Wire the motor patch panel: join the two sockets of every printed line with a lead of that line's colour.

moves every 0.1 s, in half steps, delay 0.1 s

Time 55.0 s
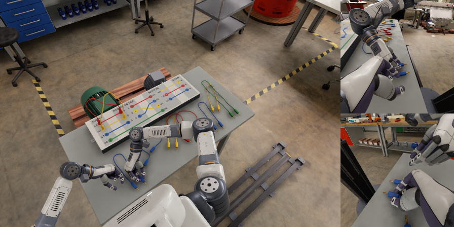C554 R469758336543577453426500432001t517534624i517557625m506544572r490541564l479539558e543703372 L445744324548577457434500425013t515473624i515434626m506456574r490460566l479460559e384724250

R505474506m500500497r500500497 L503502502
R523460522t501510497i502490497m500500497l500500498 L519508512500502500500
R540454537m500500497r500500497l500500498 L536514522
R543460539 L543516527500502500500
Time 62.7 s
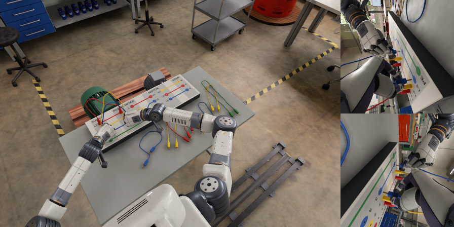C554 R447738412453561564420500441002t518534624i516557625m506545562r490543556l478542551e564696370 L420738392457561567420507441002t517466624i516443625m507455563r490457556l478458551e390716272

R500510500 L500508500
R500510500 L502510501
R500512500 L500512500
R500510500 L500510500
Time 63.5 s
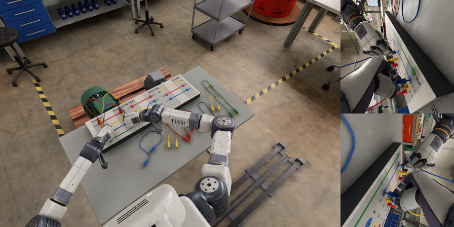C554 R446741412455563564420503441002t517534624i516557625m506545562r490543556l478542551e562696370 L420741392456562565419505441002t516466624i516443625m507455563r490457556l478458551e390716272

Lt501487496i502514495
Lt502484495i503516494
R499504502t500514495i503485494 L499504502t503476490i505524489
R500510503t500515495 L496510502t503475490i505525488
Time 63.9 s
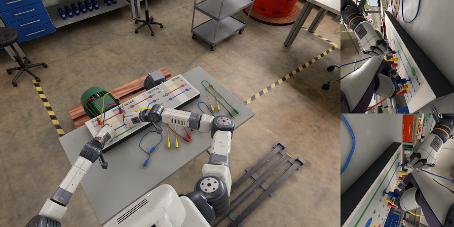C554 R446741412455563564420503441002t517534624i516557625m506545562r490543556l478542551e562696370 L420741392456562565419505441002t516466624i517443626m507455563r490457556l478458551e390716272

R500514503t500517494i503483493 L496516502t503472488i505529486
R502520504t501521492i503479490 L494520501t504469486i507532483
R501524506t502524490i504476488 L494526501t505466483i507535480
R502524507t503528488i505472485 L494526501i508535480
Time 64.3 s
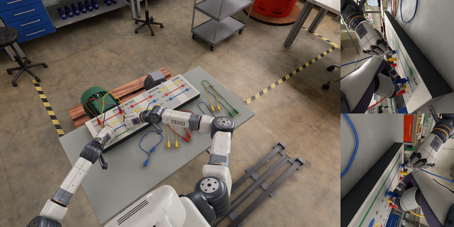C554 R446743412454562564420502441002t517534624i519557625m506545562r490543556l478542551e562697370 L420743392456562565419505441001t516465624i516443626m507455563r490457556l478458551e391716272

R505530506t503531486i503470483 L493530500
R504534508t505534483i506467481 L490534503
R503538510t506534483 L489540502
R504544511 L488546503
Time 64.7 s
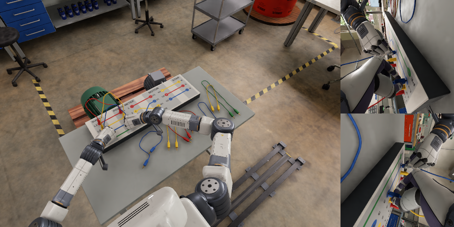C554 R447744412454561564420502440001t515535624i516557625m506545562r490543556l478542551e562699370 L420744391457561567419506442000t513464623i516442626m507455563r490457556l478458551e391717271

R504540511t507533484 L486548502
R504540511t505534483i507467481 L488548503t507468484i508536479
L486546505
R504540511
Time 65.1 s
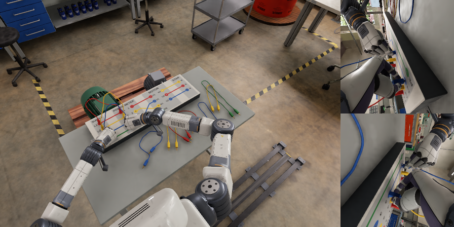C554 R447745412453560565420501441000t513536623i516557625m506545562r490543556l478542551e561700369 L420745391457560567419507442000t510462622i516442626m507455563r490457556l478458551e391718271

hold
hold
hold
hold
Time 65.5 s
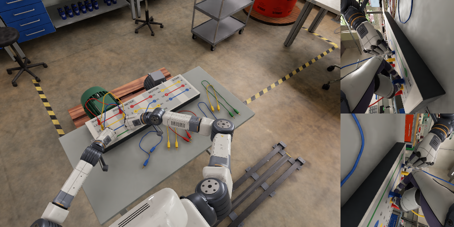C554 R447745412453560565420501441000t513536623i516557625m506545562r490543556l478542551e562700369 L420746391457560567419507442000t509463622i516442626m507455563r490457556l478458551e391718271

R504538511
hold
hold
R503526510 L492522504
R501514506 L495508504
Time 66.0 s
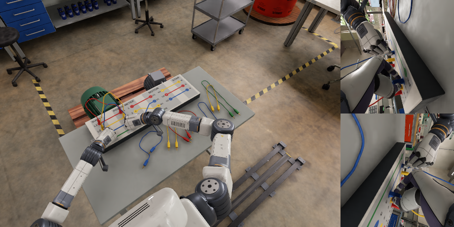C554 R447745412453561564420501441000t513536623i516557625m506545562r490543556l478542551e562700369 L420746391457560567419507442000t509463622i516442626m507455563r490457556l478458551e391719271

R500502503 L499496502
R500492500 L500488500
R500492500 L501488498
L501488498
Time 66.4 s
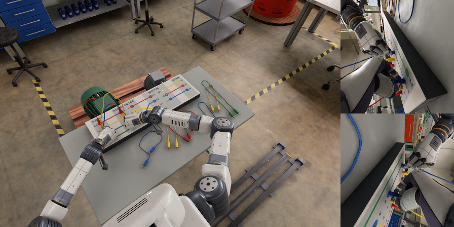C554 R447744412455563563420502440001t515535624i516557625m506545562r490543556l478542551e562699370 L420745391456563565419505441000t512464623i516442626m507455563r490457556l478458551e391718271

hold
Lt505468483
Rt502526488i505474487 L501492498t503475489i505528486
R501498498t500509497i501491497 L501498498t501491497i502510497
R500502500t500499500i500501500 L501504498t500501500i500499500
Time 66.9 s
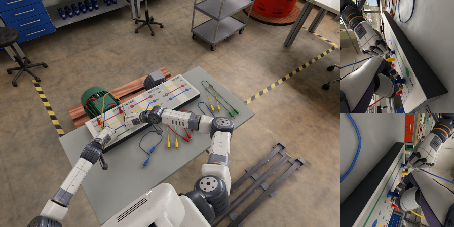C554 R447744412455563563420503440001t515535624i516557625m506545562r490543556l478542551e562698370 L420745391456563564420505441000t513464623i516442626m507455563r490457556l478458551e391717271

Rt500497500i500503500 Lt500503500i499497500
R501502498t500495500i500505500 L501504498t501505500i499495500
R506500492t500493500i499507500m500499505r500499502l501498503e509490502 L506500492t502508500i499492499m500502503r500502503l500500503
R514496481t500495500r500498506l500499503 L512494481t502506501i499494499m500501503r500501503l500501503
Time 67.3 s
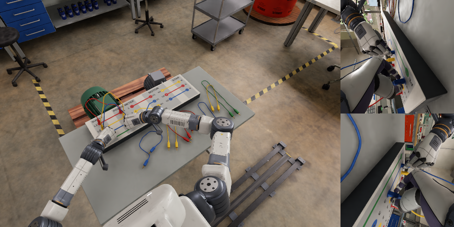C554 R447744412455562564420503441006t515532624i516561625m506545562r490543556l478542551e562698370 L420745391456562565419505441005t513467623i516439626m507455563r490457556l478458551e391718271

R528484466m500499508r500499504l500499504 L523484462i499497500m500501508r500502506l501502506
R540474450498500499500l500499502 L532474444m500500505r500501504l500501504
R546466442495502496500m500501504r500500502l501498504 L536466435497500498500i500501500l500500503e483504470
R546464442491502496500m500500502 L533464435492498494500m499500502r500500502l500500502
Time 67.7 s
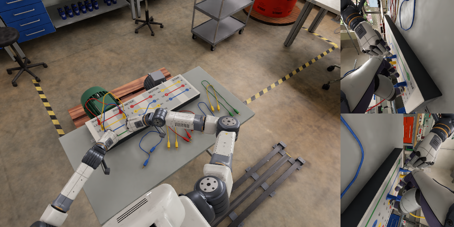C554 R452741405455563564420503441013t515527624i515567625m507543570r490541561l478540555e569695368 L425742384456562565419505441014t514473624i515432626m507457570r490459562l478460556e389720266

R534472448483502490500m500500502r500500502l501499503 L528472446485498486500r500500502
R522484454475502484500m500500502r500500502 L524482458478496479500m500500502r500500502
R511488458469502482500r500500502l500500502 L518488466473496475500m500500502r500500502l501500501
R509492462467504481500r500500502 L517490468472496474500m500500502
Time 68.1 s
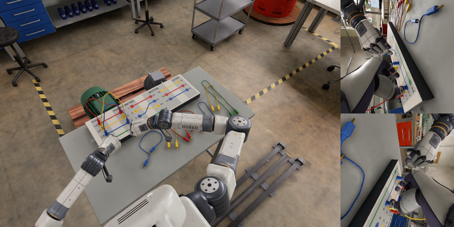C554 R460735393461573556419502442013t515527624i515567625m507543573r490541563l479539558e576690366 L431736371461572558421506439013t514473624i515433625m506457571r490459564l478460558e386719263

R507492463467504481500 L517490470472496474500m500500502
R509490462466504479500r500499501 L518490469470496473500r500501501l500501501
R509490462466504479500r500499501 L517490470470496473500
R507494463467504481500 L517492470472496474500
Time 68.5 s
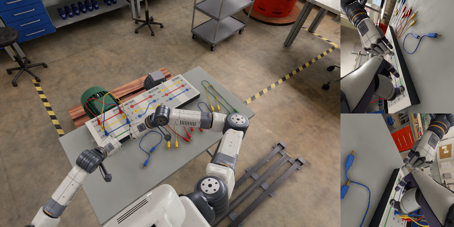C554 R463734384474589537417499444014t515527624i515567625m507544573r490541565l478539560e573688368 L435734364476588540424508435013t514473624i515433625m506457573r490459565l479461559e385716265

R507494463467504481500 L515492469472496474500
R507494463467502481500e477494511 L515492469472496474500
R509492462467502481500e480490510 L515492469472494474500
R507496463465504479500 L516494472472494474500
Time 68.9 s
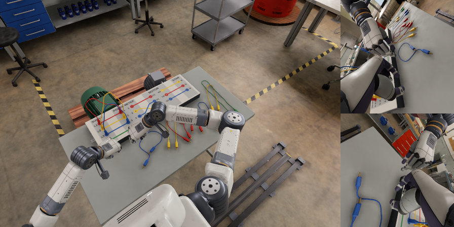C554 R465733376487598517416498447014t515527624i515567625m507544573r490540566l479539560e569687370 L439733357491597522428509432013t514473624i515433625m506457574r490460566l479461560e385715266

R505500466467504481500 L515496474472496474500
R503504472467504481500 L512500477472496474500
R501510478467504481500 L510504480473496473500
R499518484467504481500 L508508483473496473500
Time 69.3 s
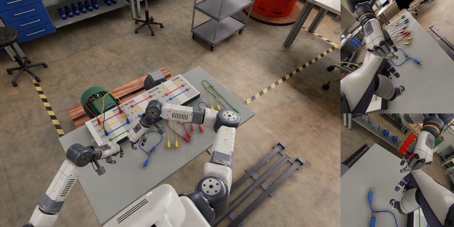C554 R467732367502600492414498449014t515527624i515567625m507544573r490540566l479539560e564687372 L443732350510600501432508427013t514473624i515433625m506457574r490460566l479461560e386716266

R498522486467504481500 L505512486472496474500
R497522488467504481500 L504514488472496474500
R498520489467504481500 L504514488472496474500
R498522489467504481500 L504512488472496474500
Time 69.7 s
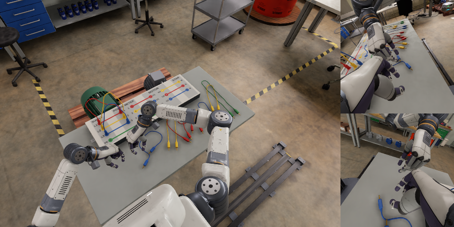C554 R467736363516593468412498452014t515527624i515567625m507544573r490540566l479539560e557691373 L446734346530594482436505424013t514473624i515433625m506457574r490460566l479461560e388719266

R498520489472504484500 L504512488475496477500
R497516490478502486500 L506512489480496480500
R500510493484500491500 L503508492485498486500
R500506497492500494500e492498501 L501504496490498493500
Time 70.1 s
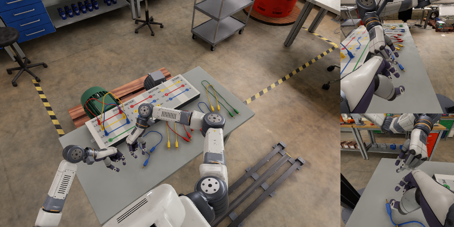C554 R467740359527580446411500455014t515527624i515567625m507544573r490540566l479539560e551696373 L447736342548580464439502421013t514473624i515433625m506457574r490460566l479461560e390722265

L501502498
L501502498498500499500
L500500500
hold
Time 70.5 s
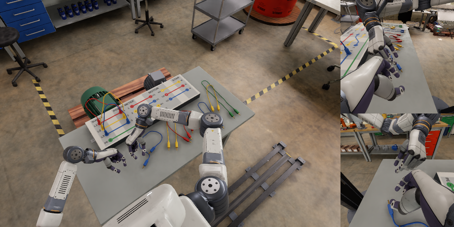C554 R467740359529577443411500455014t515527624i515567625m507544573r490540566l479539560e550696374 L448737341552576461440500420013t514473624i515433625m506457574r490460566l479461560e390723265

B500499500
B500494500
B500485500
B500473500
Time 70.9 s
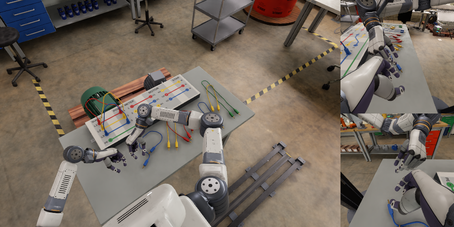C554 R467740359529577443411500455014t515527624i515567625m507544573r490540566l479539560e551696374 L448736342552576461440500420013t514473624i515433625m506457574r490460566l479461560e391723266

B500462500
B500453499
B500445499
B500439500
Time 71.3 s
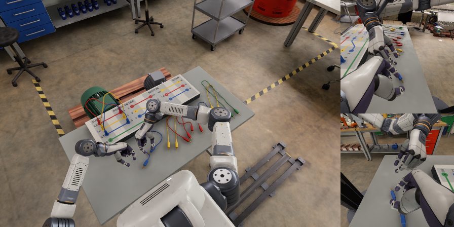C554 R477740366529577443411501455014t515527624i515567625m507544573r490540566l479539560e563695383 L458736349552576461440500420013t514473624i515433625m506457574r490460566l479461560e403723275

B500436500
B500434500
B500435499
B500437499
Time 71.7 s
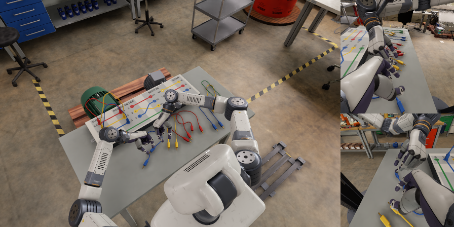C554 R499740382529577443410500455014t515527624i515567625m507544573r490540566l479539560e585696399 L480737365552576461439500420013t514473624i515433625m506457574r490460566l479461560e426723291

B500440500
B500446500
B501454500
B501463499
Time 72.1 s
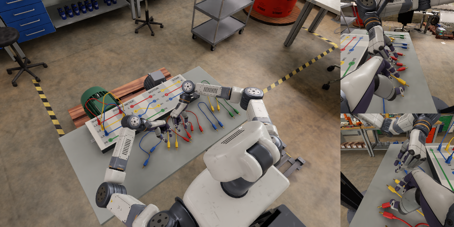C554 R524740401528577443410500456014t515527624i515567625m507544573r490540566l479539560e606696415 L505737383551576461439500421013t514473624i515433625m506457574r490460566l479461560e447723307

B500473500
R498498496500500500500 B499484500
R496498495
hold
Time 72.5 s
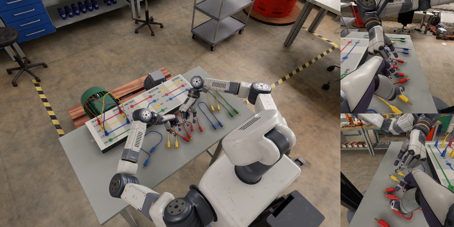C554 R534740408528577442410500456014t515527624i515567625m507544573r490540566l479539560e617696422 L515737391551576461439500421013t514473624i515433625m506457574r490460566l479461560e457723314

hold
hold
hold
hold
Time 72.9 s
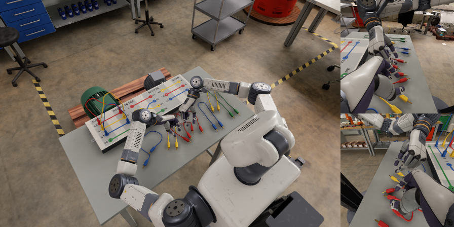C554 R533740407528577443410500456014t515527624i515567625m507544573r490540566l479539560e617696422 L514737390552576461439500421013t514473624i515433625m506457574r490460566l479461560e457723314

hold
hold
hold
hold
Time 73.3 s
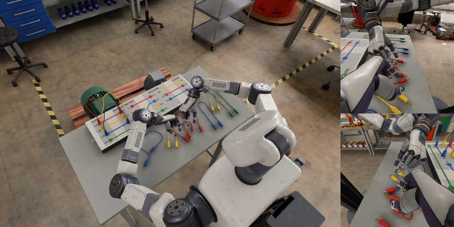C554 R534740408528577443410500456014t515527624i515567625m507544573r490540566l479539560e617696422 L514737390551576461439500421013t514473624i515433625m506457574r490460566l479461560e457723314

R499514492
R496532482
R494552471
R493562465
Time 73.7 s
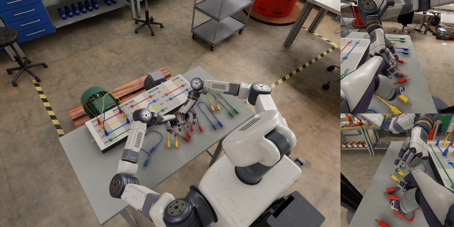C554 R533744406528577443410500456014t515527624i515567625m507544573r490540566l479539560e617697422 L515736391551576461439500421013t514473624i515433625m506457574r490460566l479461560e457723314

R497560470
R499546482
R500530490
R501516496
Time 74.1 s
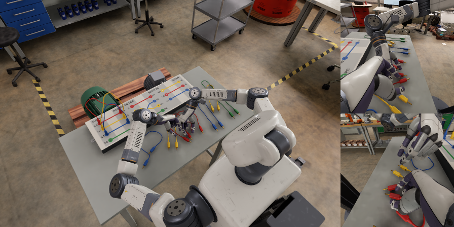C554 R533755400529577442410500456014t515527624i515567625m507544573r490540566l479539560e616703420 L514737391551576461439500421013t514473624i515433625m506457574r490460566l479461560e457723314

hold
hold
Rt500503499i501496499l500500499
Rt500509498i501491498m500500498r500500497l501500498
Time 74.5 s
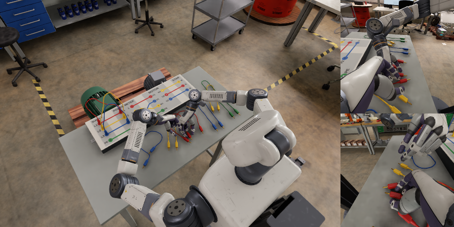C554 R533758399528577443410500456013t516527624i515567625m507544573r490540566l479539560e616704420 L514736391551576461439500421013t514473624i515433625m506457574r490460566l479461560e457723314

Rt500510498i501490498m500500497l501500497
R500488503t500510498i501490497m500500497r500500497
R507476508t501509498i501491497m500500497r500500497l501501497e508482506 L502504501
R523462527t501510498i502490497m500500497r500500497 L512520504500498500500
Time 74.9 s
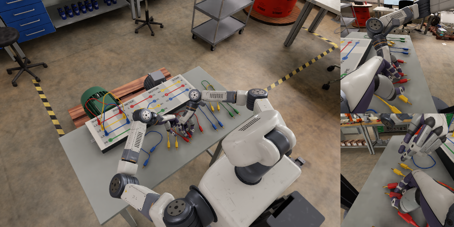C554 R533757399528577443410500456002t515534622i516559624m507544571r490540563l479539557e616704420 L514737391551576461439500421013t514473624i515433625m506457574r490460566l479461560e457723314

R540456544t501511497i502490497m500500497r500500497l501500498 L524538508500496500500
R546462549t501512496i502489496m500500497r500500497l500500498 L531548513500494500500
R540472544t501513496i501487496m500500497l500500498 L531550513499494502500
R523484527m500500497r500501497l500500498 L520534507
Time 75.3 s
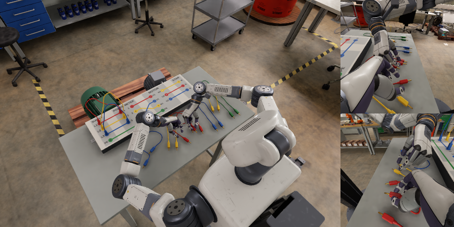C554 R540749407528577443410500456001t515535623i517558624m507544567r490540560l479539554e621698421 L519743392552576462441500419013t514473624i515433625m506457574r490460566l479461560e460726314

Rt502514495i502486495m500500497l500501498 L506512502502498501500
Rt502515495i503484494m500501498
Rt502516495r499501499
Rt502517494i503483493l500501499
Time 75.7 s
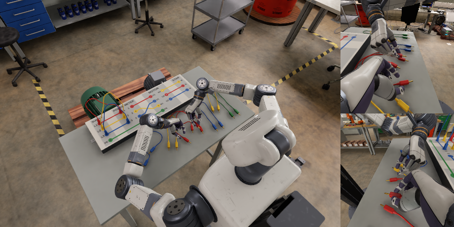C554 R543747411528577443410500456001t515535623i516558624m507544564r490541557l479540552e623697421 L521748393552577463443500418013t514473624i515433625m506457574r490460566l479461560e462728314

R502500501r500502499
Ri503482493l500501499
Rt502518494
Rt503519493
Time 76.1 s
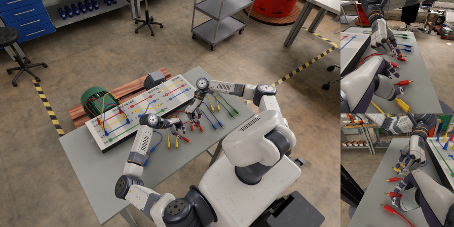C554 R543747411528577443410500456001t515535623i516558624m507545563r490542556l478541551e623697421 L521748393552577463443500418013t514473624i515433625m506457574r490460566l479461560e462728314

Ri502481492r499501500
Rt503519492i502480491 L502502501
Rt503520492 L509512502500504500500
Ri504479491 L520524500500510500500
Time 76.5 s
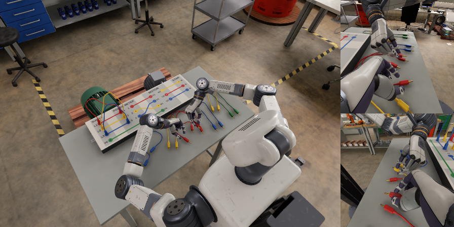C554 R543746411528577443410500456001t515536623i516558625m507545563r490543556l478542551e623697421 L521748393552577463443500418013t514473624i515433625m506457574r490460566l479461560e462728314

Rt503521492 L526534499498512499500
Rt503521491 L526542499498510499500
L518536499500506500500
Ri504478490 L508522496
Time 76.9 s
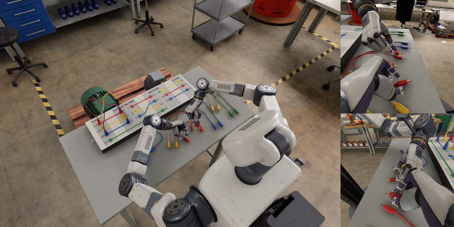C554 R543747411528577443410500456001t515536623i516558625m507545563r490543556l478542551e623697421 L526755393550576459437500422013t514473624i515433625m506457574r490460566l479461560e466729317

L501510498
hold
hold
Lt500497500i500503500
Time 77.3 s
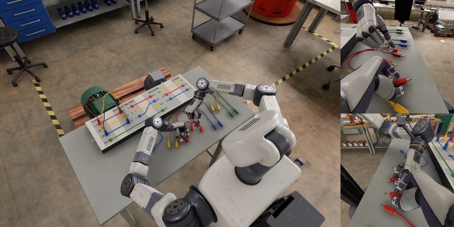C554 R543746411528577443410500456001t515536623i516558625m507545563r490543556l478542551e623697421 L527758393549576459436500423013t515473624i515433625m506457574r490460566l479461560e467730317

Lt500490500i500505500
Lt499493500
Li500505500
Lt499497500i500505500
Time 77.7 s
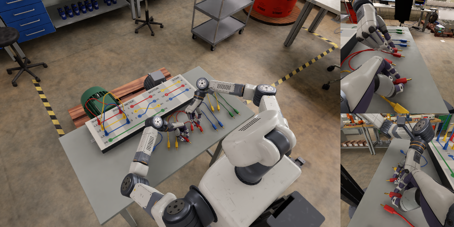C554 R543747411528577443410500456001t515536623i516558625m507545563r490543556l478542551e623697421 L527758393549576459436500423004t516466625i515438626m506457574r490460566l479461560e467730317

Lt499498499i500503499
Lt500488496i502512496m500500499r500499498l500499498
Lt501479492i503519492m500500497r500500497l501500497
L500500500t501481493i503517493r500500497l501499497
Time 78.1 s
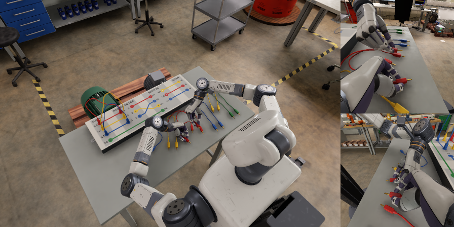C554 R543747411528577443410500456001t515536623i516558625m507545563r490543556l478542551e623697421 L527758393549576459436500423001t516465624i516441625m506457573r490460565l478461559e467730317

L500490500t500489497i502510497m500500497r500500497l501499497
L500476500t500490497m500500497r500500497
L495456496m500500497r500500497l500500498
L492444494m500500497r500500497l500500498
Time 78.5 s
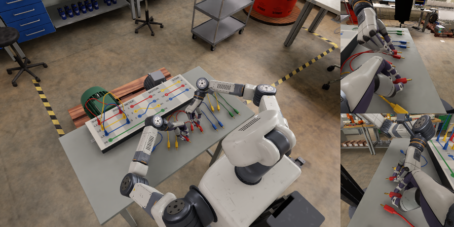C554 R543747411528577443410500456001t515536623i516558625m507545563r490543556l478542551e623697421 L527755393549576459436500423001t516464624i516441625m507457570r490460562l479460556e466730317

L492456494
L497478498t501490497m500500497r500499497l500499498
hold
L500498500501502498500m500500497l500499498
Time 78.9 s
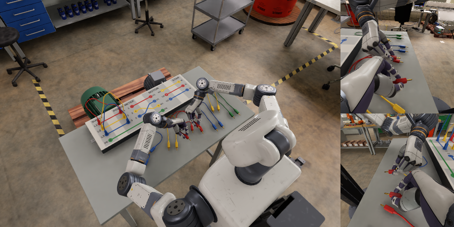C554 R543746411528577443410500456001t515536623i516558625m507545563r490543556l478542551e623697421 L526747392549577459436500423001t516464624i516441625m507456566r490459558l479459553e464727317

hold
L500500500500500500500m500499498r499499499
hold
Rt504519492i504480491
Rt503516494i503483493m500500499 Lr500498499
